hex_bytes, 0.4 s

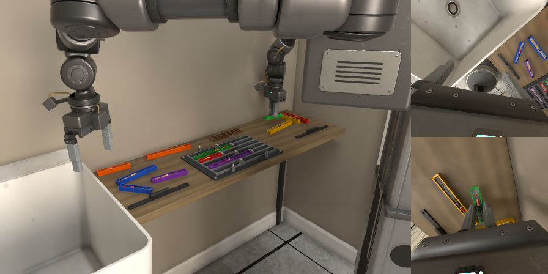R 307 547 1488, 0 100 1, -44 -1 90, 17. L -281 372 739, 0 100 0, 33 0 94, 110. Base. Camera 597, -1 41 91, 100 2 0

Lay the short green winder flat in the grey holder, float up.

B025217A77FB7E975DE7B800800800800800800000800800800
